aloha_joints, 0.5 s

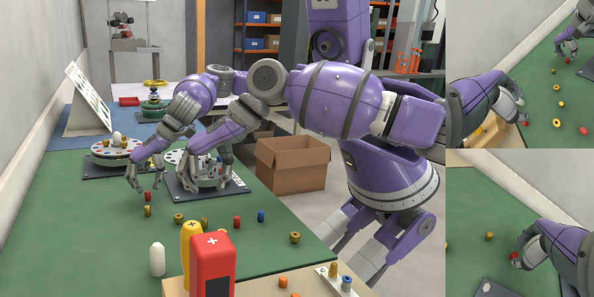R joints 130 18 -101 80 -116 68 -109, 650 -6 43, -1 0 -100, 100 0 -1, 24, tips 15 27 125, 24 66 126, 6 66 126, -10 41 66. L joints 146 64 -97 108 83 -69 36, 555 243 154, 0 0 -100, -98 19 0, 33, tips 15 -23 125, 24 -71 126, 6 -71 126, -10 -40 66. Torso joints 332. Base. Camera 702 799 436, -28 -90 -34, -96 29 2
[2.541, 1.110, -1.699, 1.892, 1.440, -1.198, 0.635, 0.34, 0.015, -0.023, 0.125, 0.024, -0.071, 0.126, 0.006, -0.071, 0.126, -0.010, -0.040, 0.066, 2.273, 0.306, -1.757, 1.405, -2.027, 1.181, -1.910, 0.25, 0.015, 0.027, 0.125, 0.024, 0.066, 0.126, 0.006, 0.066, 0.126, -0.010, 0.041, 0.066, 0.332, 0.000, 0.000, 0.000]

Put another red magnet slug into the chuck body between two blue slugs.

[2.541, 1.110, -1.699, 1.892, 1.440, -1.198, 0.635, 0.34, 0.015, -0.022, 0.125, 0.023, -0.071, 0.126, 0.006, -0.071, 0.126, -0.010, -0.040, 0.066, 2.246, 0.305, -1.771, 1.405, -2.057, 1.160, -1.891, 0.00, 0.015, 0.036, 0.125, 0.024, 0.053, 0.126, 0.006, 0.055, 0.126, -0.010, 0.041, 0.066, 0.332, 0.000, 0.000, 0.000]
